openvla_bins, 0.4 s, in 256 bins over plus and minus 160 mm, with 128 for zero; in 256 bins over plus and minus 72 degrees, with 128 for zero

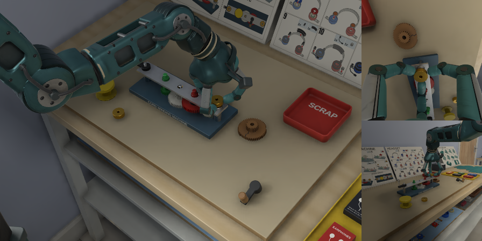R 75 -34 1154, 9 69 72, -98 18 -6, 29, tips 0 -23 136, 19 11 135, -20 11 136. Base. Camera 894, -9 -68 -72

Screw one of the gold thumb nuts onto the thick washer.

128 128 128 128 130 129 12 128 137 123 117 121 121 139 121 121 128 128 128
